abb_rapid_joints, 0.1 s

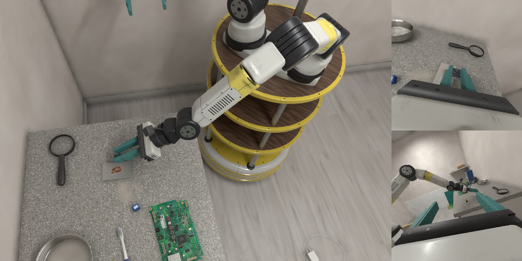R joints 95 24 20 117 56 95 38, 358 -418 241, 72 69 -7, 68 -72 -13, 110. L joints -12 57 11 85 127 15 22, 801 -204 57, 59 -61 -53, -72 -70 0, 23. Camera 1054 195 953, -45 -24 -86, -55 83 6
T_ROB_R: MoveAbsJ [94.9,23.8,20.0,117.3,55.5,95.2,38.5], vmax, fine, tool0;
T_ROB_R: g_MoveTo 110.0;
T_ROB_L: MoveAbsJ [-12.0,56.6,10.7,85.3,126.8,15.3,22.5], vmax, fine, tool0;
T_ROB_L: g_MoveTo 22.9;

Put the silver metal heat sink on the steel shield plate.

T_ROB_L: MoveAbsJ [-9.4,60.0,13.2,80.4,123.3,13.7,23.7], vmax, fine, tool0;
T_ROB_L: g_MoveTo 16.7;
